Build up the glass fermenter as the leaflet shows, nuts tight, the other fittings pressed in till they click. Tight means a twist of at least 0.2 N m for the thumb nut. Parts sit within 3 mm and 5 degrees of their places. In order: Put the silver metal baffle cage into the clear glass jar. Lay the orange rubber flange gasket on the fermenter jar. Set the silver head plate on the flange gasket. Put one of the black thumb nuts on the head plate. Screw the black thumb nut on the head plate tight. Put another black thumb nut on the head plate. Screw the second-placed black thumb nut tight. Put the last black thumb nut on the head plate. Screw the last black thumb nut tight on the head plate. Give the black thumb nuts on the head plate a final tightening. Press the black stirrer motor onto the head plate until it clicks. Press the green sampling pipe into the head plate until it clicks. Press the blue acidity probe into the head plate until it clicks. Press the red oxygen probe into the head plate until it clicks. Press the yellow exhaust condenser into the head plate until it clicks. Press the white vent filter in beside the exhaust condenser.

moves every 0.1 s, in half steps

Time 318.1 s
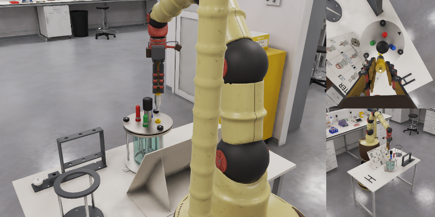C524 R496609550500600500493500600025e532507457

R501556496
R499526496
Re493518509
hold
R502494498
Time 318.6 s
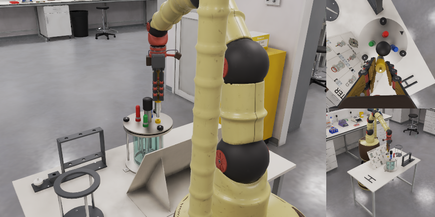C524 R496614550500600500494500600025e531509458

R502498500
R502502500
R500506500
R500508498
R500508498
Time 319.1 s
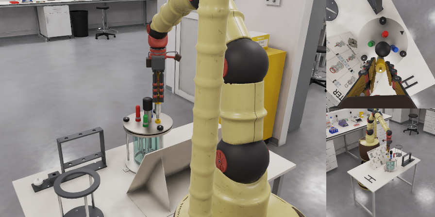C524 R496617550500600500494500600025e531509459

R502506498
R502506498
R502508498
R502508498
R502508498
